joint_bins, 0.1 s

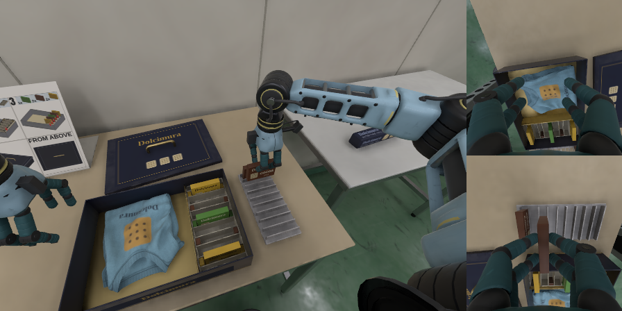R joints 96 54 -94 107 -87 89 54, 460 -217 134, 0 0 -100, -100 1 0, 10, tips 18 -14 131, 19 12 131, -19 13 131, -19 -14 130. L joints 102 69 -90 120 -81 97 42, 403 263 191, 0 0 -100, 99 -17 0, 59, tips 18 38 131, 19 -38 131, -19 -38 131, -19 38 131. Torso joints 654. Base. Head -17 46. Camera 130 -24 554, 66 -21 -72, -30 -95 0

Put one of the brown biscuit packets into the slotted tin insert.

129 126 129 132 129 129 135 0 128 128 128 128 128 128 128 128 128 128 128 128 128 128 128 128 128 128 128 136 128 128 128 128 128 128 128 128 128 128 128 128 128 128 128 128 128 128
